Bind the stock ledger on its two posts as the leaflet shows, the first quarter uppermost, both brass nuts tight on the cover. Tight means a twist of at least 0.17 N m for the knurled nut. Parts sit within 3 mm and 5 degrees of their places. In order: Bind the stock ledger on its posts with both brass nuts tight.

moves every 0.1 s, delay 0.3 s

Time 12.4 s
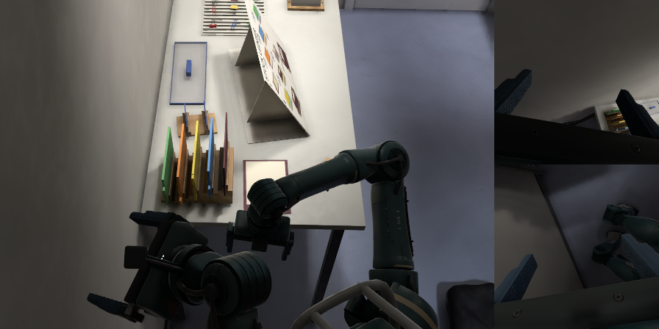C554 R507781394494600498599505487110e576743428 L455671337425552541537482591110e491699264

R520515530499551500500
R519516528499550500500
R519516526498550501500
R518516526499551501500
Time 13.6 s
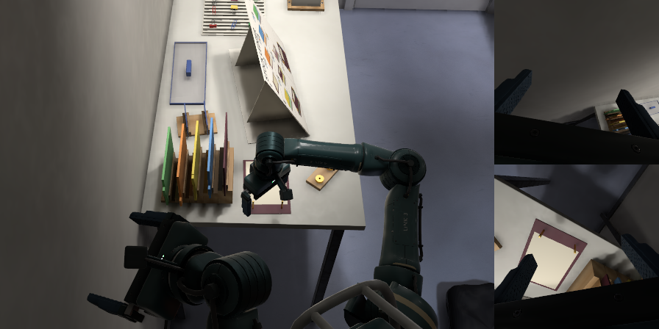C554 R514802443499600501419500441110e588754431 L455671337425552541537482591110e491699264

R504514506500512500500
R501507501
hold
hold
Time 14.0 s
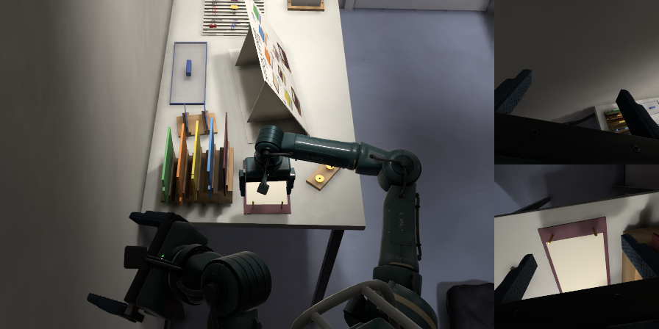C554 R516812454500600500400500497110e587756431 L455671337425552541537482591110e491699264

R500500500
hold
R501504500
R502508500
R503515500
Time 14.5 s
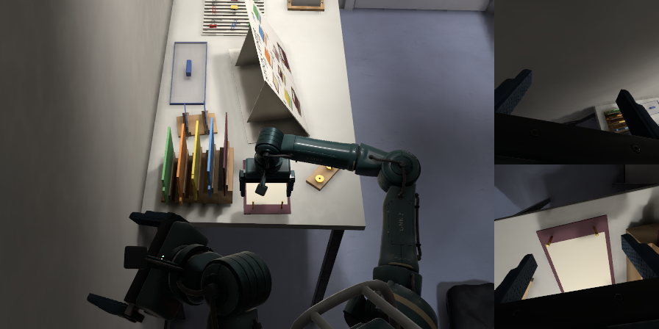C554 R516814454500600500400500500110e586757431 L455671336425552541537482591110e491699264

R504520500
R503523499
R502522499
R501520500e501509501
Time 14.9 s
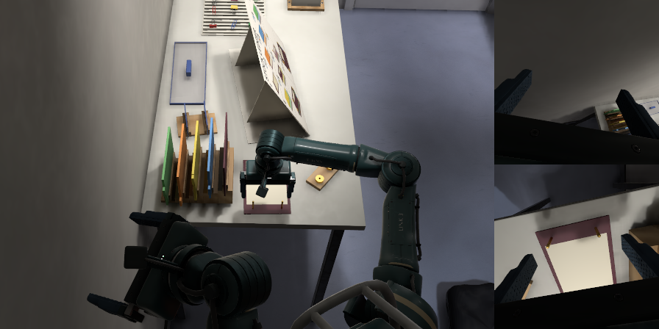C554 R516816454500600500400500500110e587758432 L455671336425552541537482591110e491699264

R501517500500500500466e501509501
R500512500
R500507500
hold
